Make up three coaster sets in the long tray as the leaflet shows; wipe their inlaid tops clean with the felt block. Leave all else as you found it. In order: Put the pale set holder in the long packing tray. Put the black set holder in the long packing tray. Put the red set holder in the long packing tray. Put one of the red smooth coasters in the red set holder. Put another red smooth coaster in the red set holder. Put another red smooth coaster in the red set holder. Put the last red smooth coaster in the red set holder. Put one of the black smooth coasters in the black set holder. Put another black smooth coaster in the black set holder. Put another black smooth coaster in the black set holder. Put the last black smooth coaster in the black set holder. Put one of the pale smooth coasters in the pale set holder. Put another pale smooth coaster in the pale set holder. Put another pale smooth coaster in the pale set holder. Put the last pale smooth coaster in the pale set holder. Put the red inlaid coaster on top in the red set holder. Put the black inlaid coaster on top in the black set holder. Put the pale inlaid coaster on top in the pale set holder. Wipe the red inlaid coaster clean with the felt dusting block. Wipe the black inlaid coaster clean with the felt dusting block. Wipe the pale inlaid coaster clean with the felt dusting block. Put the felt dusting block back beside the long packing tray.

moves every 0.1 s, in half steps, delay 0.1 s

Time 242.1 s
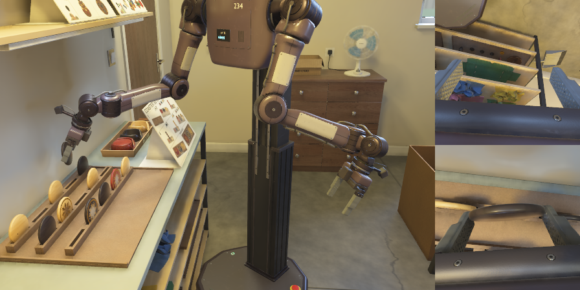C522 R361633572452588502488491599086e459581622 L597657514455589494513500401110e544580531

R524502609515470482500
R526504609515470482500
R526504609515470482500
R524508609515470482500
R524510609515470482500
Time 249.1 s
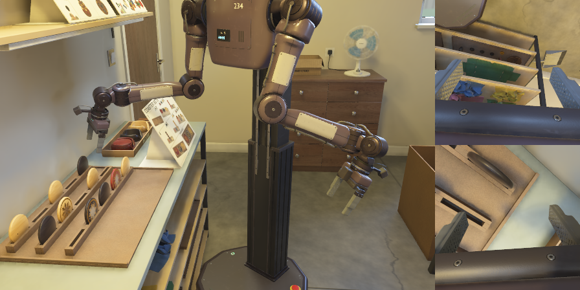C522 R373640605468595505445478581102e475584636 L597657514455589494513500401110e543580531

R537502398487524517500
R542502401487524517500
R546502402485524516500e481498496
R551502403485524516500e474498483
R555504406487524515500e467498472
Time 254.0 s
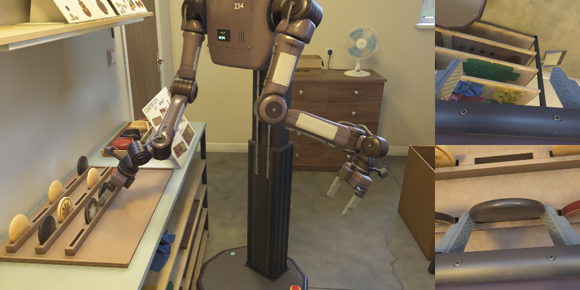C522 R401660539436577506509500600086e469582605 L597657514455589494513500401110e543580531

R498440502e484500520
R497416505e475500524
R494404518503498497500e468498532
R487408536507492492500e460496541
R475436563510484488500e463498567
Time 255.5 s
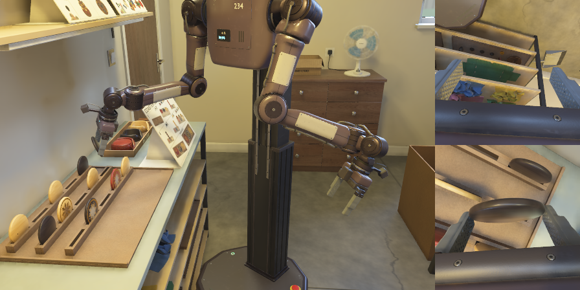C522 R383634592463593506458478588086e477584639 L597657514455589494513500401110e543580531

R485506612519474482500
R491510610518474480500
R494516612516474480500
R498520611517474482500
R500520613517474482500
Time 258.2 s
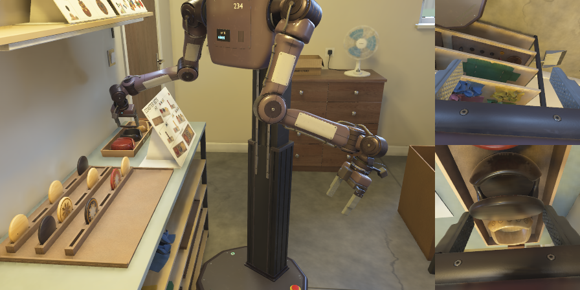C522 R386649700503588547400500507086e469572666 L597657514455589494513500401110e543580531

hold
R503506512
R503518522
R503538524
R505554521
R503554516
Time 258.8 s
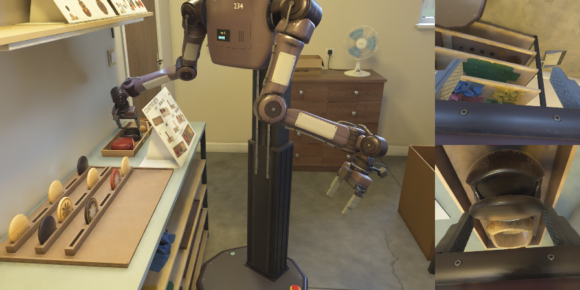C522 R386654704504588547400500508086e466571666 L597657514455589494513500401110e543580531

R504542507
R503524503
R505514503500500500510
R504506501498500500509
R504504501
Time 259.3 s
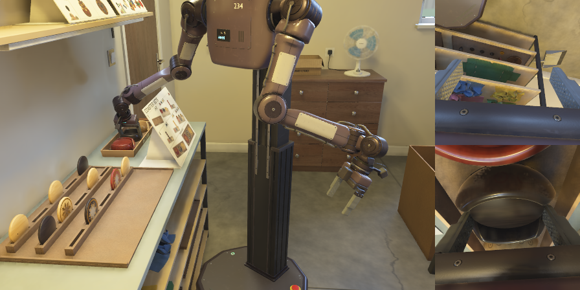C522 R386664706503588548400500508086e460570665 L597657514455589494513500401110e543580531

hold
hold
hold
hold
hold
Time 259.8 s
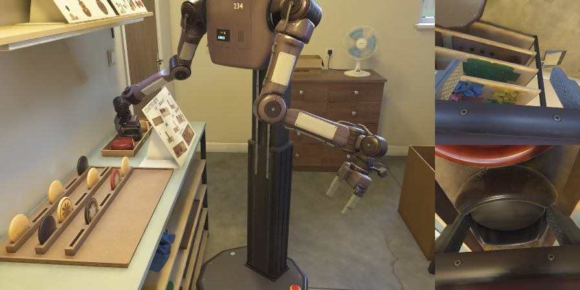C522 R386665707503588547400500507096e460570665 L597656514455589494513500401110e543580531

hold
hold
R502484502
R502468498500500500506
R501448485497504503500e533510499
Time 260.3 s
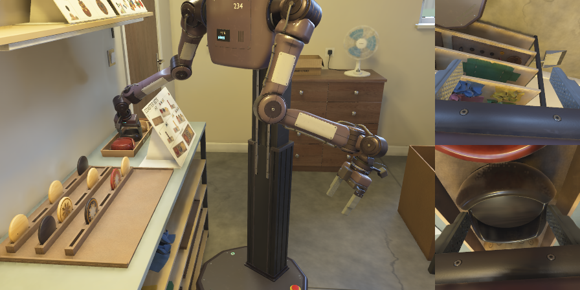C522 R386663707503588547400500507096e461570665 L597657514455589494513500401110e543580531

R499436467493512508500
R497450447490520512500
R493474430487526517500
R491488420484530520500
R490492418484530520500
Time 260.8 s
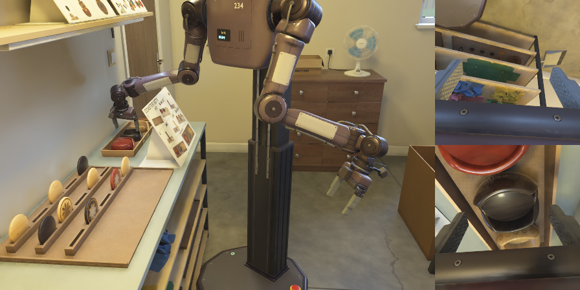C522 R385651693500592538403490524102e470575661 L597657514455589494513500401110e543580531

R491492420483530518500
R493490422483528518500
R493488422484528520500
R491486420484530520500
R489486421484530520500
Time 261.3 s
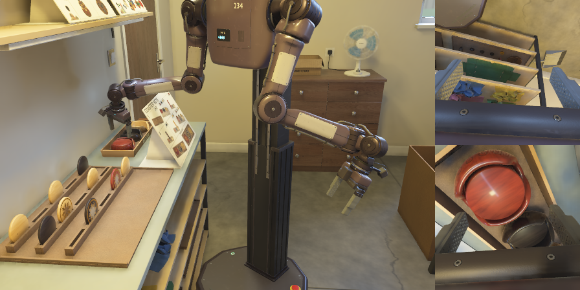C522 R382649671492597524417480552102e475581648 L597657514455589494513500401110e543580531

R489486421484528520500
R491484422484528520500
R491482422484528520500
R489482423483528518500
R489482423483530518500
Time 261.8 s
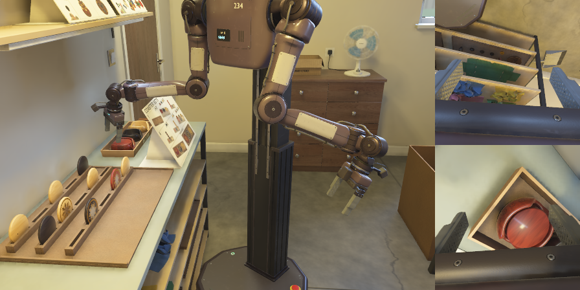C522 R379645649479597513439477576102e480585636 L597657514455589494513500401110e543580531

R489484423484528520500
R490486424484528520500
R490488424484528520500
R490490424484528520500
R488494425484530520500
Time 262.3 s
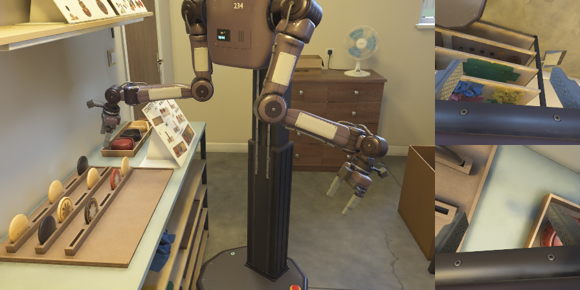C522 R376641627464593506467481593102e485586628 L597657514455589494513500401110e543580531

R488496427483530518500e508500470
R490500426483528518500e506500464
R490502424486528519500e504498464
R491502430486526519500e503498465
R491500439487524517500
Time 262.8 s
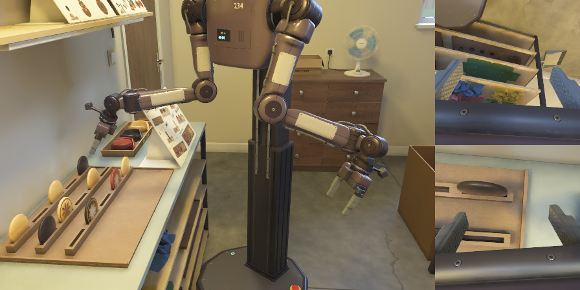C522 R373641606449586505497493600102e488585620 L597657514455589494513500401110e543580531

R495500456490518512500
R496500474493510508500
R500500490497504503500
R500500500
hold
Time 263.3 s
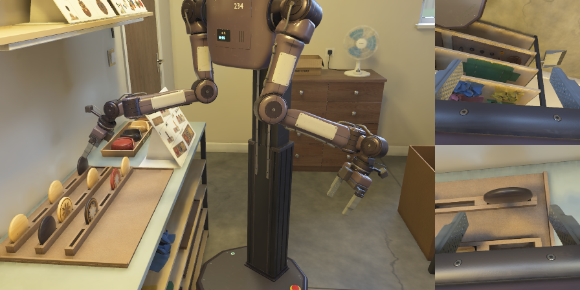C522 R371641597443582505509500600102e488585614 L597657514455589494513500401110e543580531

hold
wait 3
R498500502
hold
hold
hold
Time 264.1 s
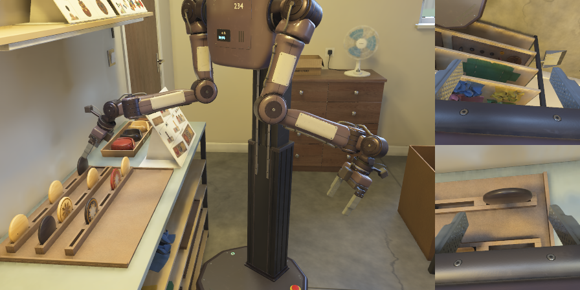C522 R371642598443582505509500600102e488585614 L597657514455589494513500401110e543580531

R497510503
R489524505
R475546506
R466564503
R466564503
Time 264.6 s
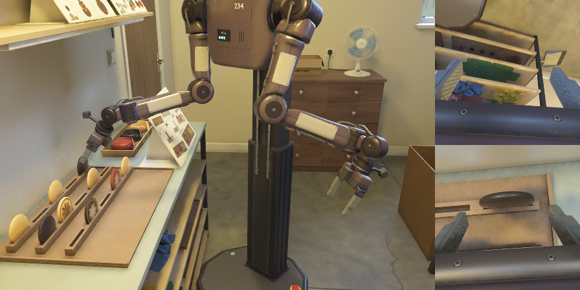C522 R367649598443582505509500600102e484585613 L597657514455589494513500401110e543580531

R472552504
R484532503
R495514503500500500460
R497504503500500500460
R498502502500500500460
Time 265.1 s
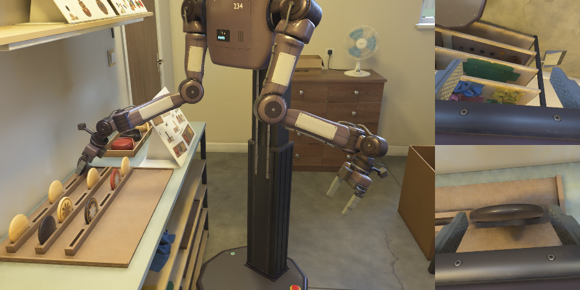C522 R361660599443582505509500600102e475584612 L597657514455589494513500401110e543580531

hold
R502500500500500500460
R502498502500500500490
R502498502498500500490
R502498502498500500490
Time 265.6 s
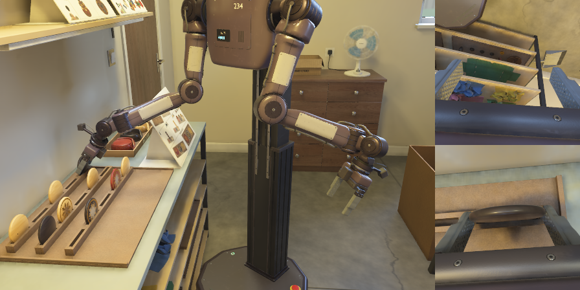C522 R361660599443582505509500600086e475584612 L597657514455589494513500401110e543580531

hold
hold
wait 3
R500486502
R500472502
R502448500
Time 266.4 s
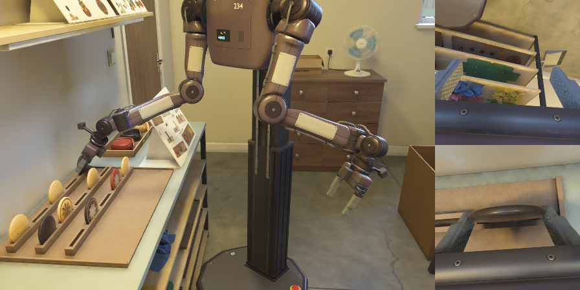C522 R361658599443582505509500600086e475584612 L597657514455589494513500401110e543580531

R502424502
R504406509502496500500
R506404519505492495500
R511428541508484490500
R516462564513474485500
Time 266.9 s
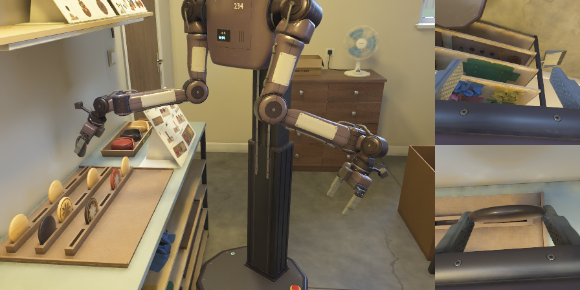C522 R362636601445583504504498600086e479585615 L597657514455589494513500401110e543580531

R519490576515470482500
R519506576515470482500
R520514573515470482500
R520514573515470482500
R522516575515470482500
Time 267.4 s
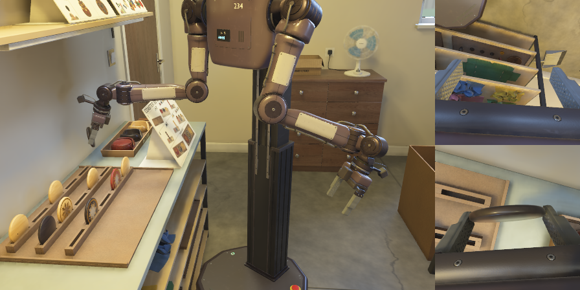C522 R367636621458591503475485596086e480586623 L597657514455589494513500401110e543580531

R522518575515470482500
R521518575515470482500
R520516575515470482500
R521514575515470482500
R522514575515470482500
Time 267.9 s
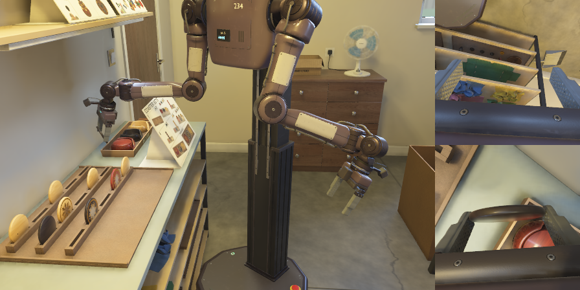C522 R372641642473596506445480581086e477585629 L597657514455589494513500401110e543580531

R522512575515470482500
R521510577515470482500
R521508575515470482500
R522506575515468482500
R521506575515470482500
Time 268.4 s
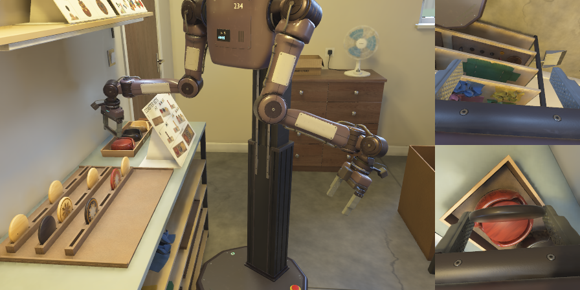C522 R377644663487598514421481558086e473584638 L597657514455589494513500401110e543580531

R521506575515470482500
R521506577515470482500
R521504577515470482500
R521504575515470482500
R520506573515470484500
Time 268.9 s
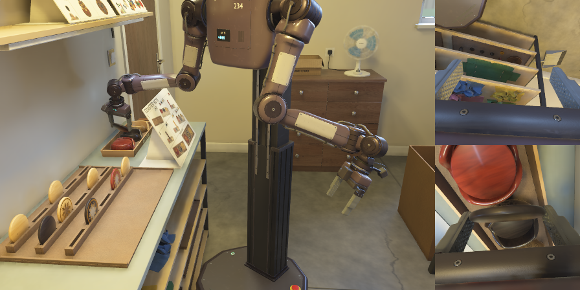C522 R382646684498597525405490530086e470580651 L597657514455589494513500401110e543580531

R519508568514472487500
R517508558510478488500
R513506540508484490500
R507502523505490495500
R506500509
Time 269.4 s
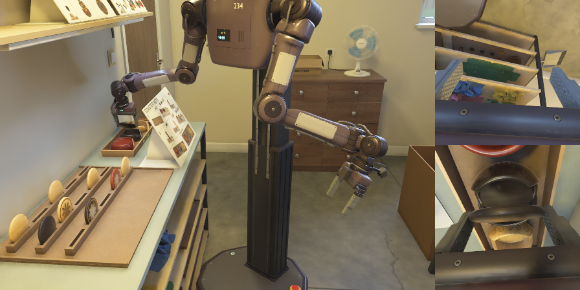C522 R386649700503594535400500508086e468574662 L597656514455589494513500401110e543580531

hold
hold
R502498500
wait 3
R503496497
hold
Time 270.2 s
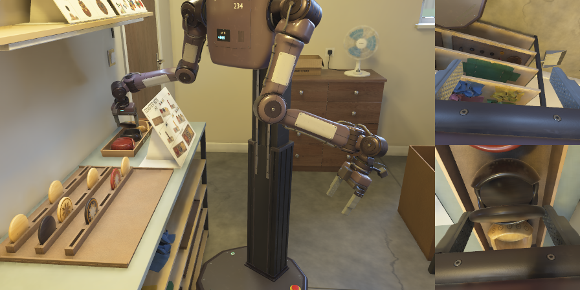C522 R386649700503593535400500508086e468574663 L597657514455589494513500401110e543580531

hold
hold
R502508510
R504518520
R506536525500498500500
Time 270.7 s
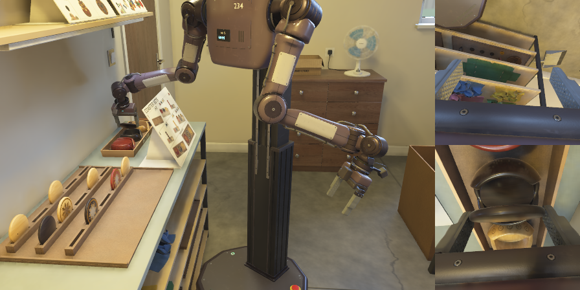C522 R386651701503593535400500508086e467573663 L597657514455589494513500401110e543580531

R504550526
R504546520
R504532509
R505524503
R505516503500500500510
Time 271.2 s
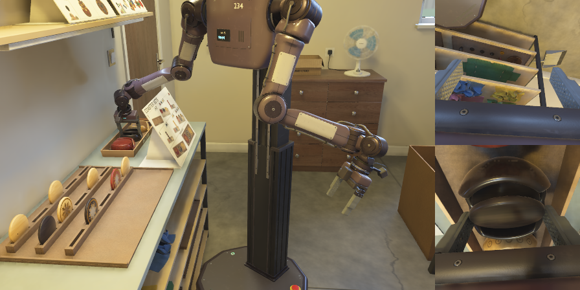C522 R386661706502593536400500507087e462571664 L597657514455589494513500401110e543580531

R504508501500500500509
hold
hold
hold
hold
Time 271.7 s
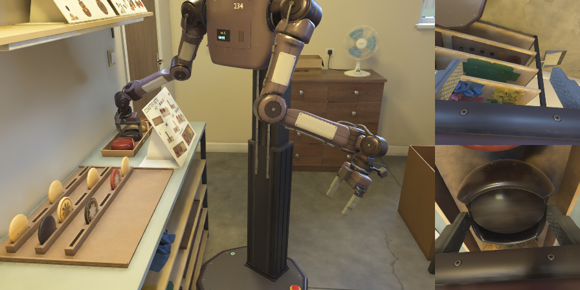C522 R386663706502593536400500507096e461571664 L597657514455589494513500401110e543580531

hold
hold
hold
hold
R502488502
R502472498498502500506
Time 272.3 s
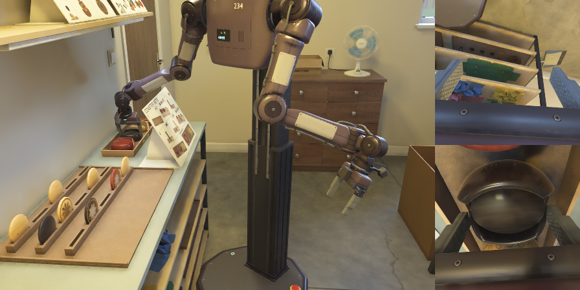C522 R386662706502593536400500507096e462571664 L597657514455589494513500401110e543580531

R497454486497504503500e521512491
R491444469497508505500
R482456436492518510500
R469474406489526517500
R464484393488530519500
